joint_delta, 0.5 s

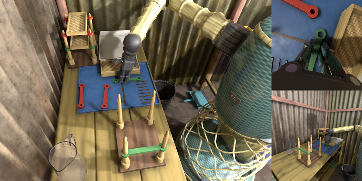R joints 110 85 63 133 77 79 62, 542 -422 30, 19 -5 -98, -22 -98 1, 24. Torso joints 432. Camera 792 303 766, -28 -61 -74, -93 38 4

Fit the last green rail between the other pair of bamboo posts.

R500500500500501500499476
